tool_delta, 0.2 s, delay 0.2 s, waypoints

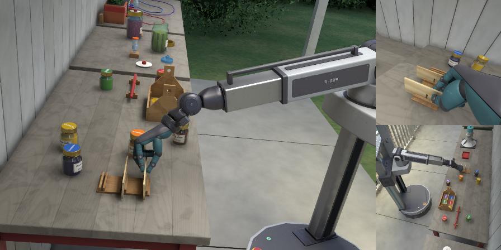R -42 668 1013, 2 90 -44, -100 0 -4, 1, tips 15 38 122, 24 55 121, 6 55 123, -8 31 78, -18 32 70. Base. Camera 1523, 6 45 89, 99 -12 0

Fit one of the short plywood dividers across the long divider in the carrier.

R502500484500500500499t501514495i499494498m500493497r500498494l502498493 B500500500
